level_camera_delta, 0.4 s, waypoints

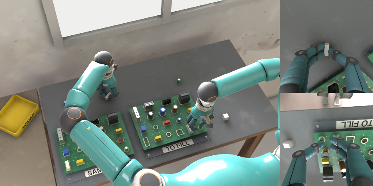R 244 1230 688, 0 100 1, -95 1 -32, 14, tips 0 -15 144, 12 16 146, -12 16 147. L -133 1264 854, 0 100 0, 85 0 -52, 7, tips 0 13 145, 12 -12 147, -12 -11 146. Base. Camera 1289, 0 83 56, 100 -1 0

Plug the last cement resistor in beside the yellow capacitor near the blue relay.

R500515499499500501502t500497504i500501500m500500500 L499501501500500500493t500486494i500511496m500511496 B501500500
